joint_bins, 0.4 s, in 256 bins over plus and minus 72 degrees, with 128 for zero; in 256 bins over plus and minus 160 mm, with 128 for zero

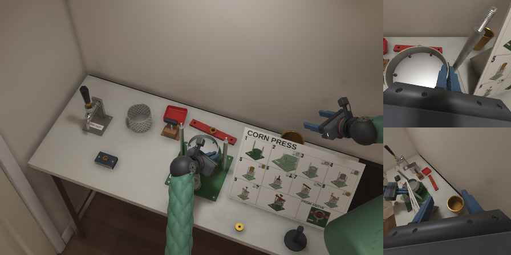R joints 94 63 -120 129 13 -39 -99, 705 -218 1136, 73 37 -57, 45 -89 0, 68. L joints 9 16 -12 104 53 -65 138, 759 114 941, 46 -68 -58, -83 -56 0, 5. Torso joints 900. Base. Camera -145 404 2482, 56 -12 -82, -23 -97 -1

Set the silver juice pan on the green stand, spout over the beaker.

128 128 128 128 128 128 128 157 127 128 128 126 129 130 126 1 128 128 128 128
